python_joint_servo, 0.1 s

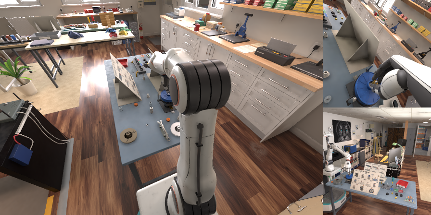R joints 9 14 99 -54 56 57, 658 -191 158, 0 -1 -100, 51 -86 1, 8, tips 22 53 176, 33 83 178, 9 82 177, -14 60 80, -31 60 73. Torso joints 460. Base. Head -22 45. Camera 17 125 689, 66 -27 -71, -37 -93 0
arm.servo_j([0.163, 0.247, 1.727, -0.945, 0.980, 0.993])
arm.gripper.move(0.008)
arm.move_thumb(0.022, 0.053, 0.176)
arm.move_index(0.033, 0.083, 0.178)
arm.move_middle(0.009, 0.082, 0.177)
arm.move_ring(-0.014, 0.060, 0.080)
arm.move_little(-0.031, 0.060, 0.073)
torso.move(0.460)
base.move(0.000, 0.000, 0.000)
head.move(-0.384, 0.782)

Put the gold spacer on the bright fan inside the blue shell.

arm.servo_j([0.164, 0.257, 1.746, -0.954, 0.952, 1.027])
arm.gripper.move(0.000)
arm.move_thumb(0.023, 0.062, 0.173)
arm.move_index(0.032, 0.078, 0.176)
arm.move_middle(0.009, 0.079, 0.176)
arm.move_ring(-0.015, 0.060, 0.079)
